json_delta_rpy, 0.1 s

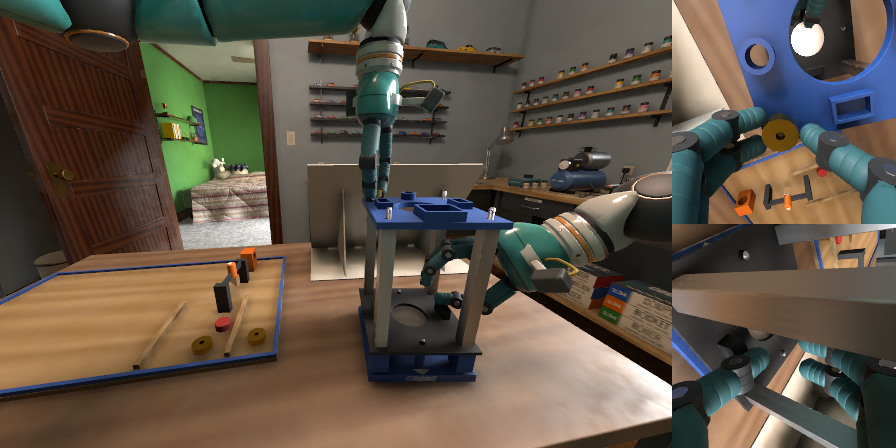R 523 -15 97, 4 81 -58, 2 58 81, 21, tips 0 -20 145, 12 19 146, -12 19 146. L 535 92 237, 0 0 -100, -100 -3 0, 24, tips 0 21 145, 12 -21 146, -12 -20 146. Base. Head 19 17. Camera 195 31 286, 90 32 -30, 33 -94 0

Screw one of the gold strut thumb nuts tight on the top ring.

{"right": {"grip": 0.22}, "left": {"position": {"x": -0.2, "y": -1.5, "z": 0.0}, "rotation": {"roll": 0.0, "pitch": 0.0, "yaw": 12.9}, "grip": 0.20}}
